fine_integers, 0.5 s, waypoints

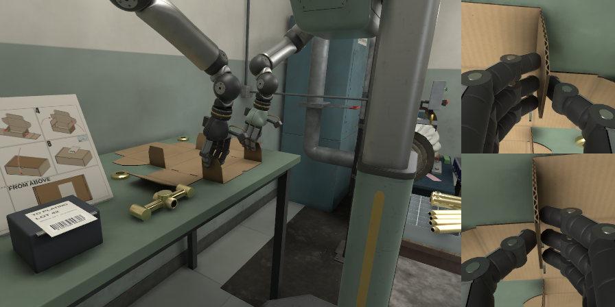R 358 -147 64, 24 0 -97, -1 100 0, 2, tips 0 -10 145, 23 10 146, 0 10 146, -23 10 146. L 353 115 64, 24 0 -97, 0 100 0, 0, tips 0 12 145, 23 -6 147, 0 -6 147, -23 -5 147. Base. Camera -155 791 336, 52 -81 -28, -84 -55 2
35764,-14699,6439,-164,28966,34,222,0,-963,14511,2303,1030,14642,0,1029,14642,-2303,1029,14642,35252,11476,6354,-8,28975,48,40,0,1238,14547,2303,-622,14700,0,-572,14681,-2303,-525,14665,0,0,0

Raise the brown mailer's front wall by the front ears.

37491,-14728,6626,-198,31418,-102,0,0,891,13611,2303,136,14316,0,154,14347,-2303,133,14337,36885,11510,6597,-71,31448,0,0,0,-977,13324,2303,677,14084,0,646,14068,-2303,671,14073,-20,0,-1
